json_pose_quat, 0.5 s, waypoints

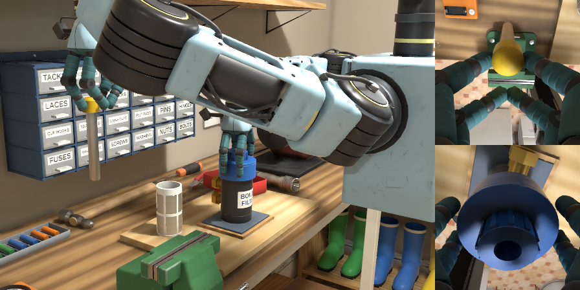R 431 -66 162, 0 0 -100, 32 -95 0, 85, tips 18 -50 131, 19 51 131, -19 51 131, -19 -51 131. L 466 304 349, 0 -1 -100, 5 -100 1, 22, tips 19 19 131, 19 -19 131, -19 -6 127, -19 6 127. Base. Camera -144 830 474, 56 -79 -24, -82 -58 1
{"right": {"position": [0.431, -0.066, 0.162], "rotation": [0.000, -0.987, -0.163, 0.001], "gripper": 0.085, "thumb": [0.018, -0.050, 0.131], "index": [0.019, 0.051, 0.131], "middle": [-0.019, 0.051, 0.131], "ring": [-0.019, -0.051, 0.131]}, "left": {"position": [0.466, 0.304, 0.349], "rotation": [0.003, 1.000, 0.026, 0.000], "gripper": 0.022, "thumb": [0.019, 0.019, 0.131], "index": [0.019, -0.019, 0.131], "middle": [-0.019, -0.006, 0.127], "ring": [-0.019, 0.006, 0.127]}, "base": [0.000, 0.000, 0.000]}

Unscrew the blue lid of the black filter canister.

{"right": {"position": [0.431, -0.067, 0.164], "rotation": [0.000, -0.881, 0.473, 0.001], "thumb": [0.019, -0.050, 0.132]}, "left": {"position": [0.466, 0.303, 0.350], "rotation": [0.003, 1.000, 0.026, 0.001], "gripper": 0.007, "thumb": [0.019, 0.006, 0.126], "index": [0.019, 0.002, 0.122], "middle": [-0.019, 0.000, 0.124], "ring": [-0.019, 0.000, 0.124]}}
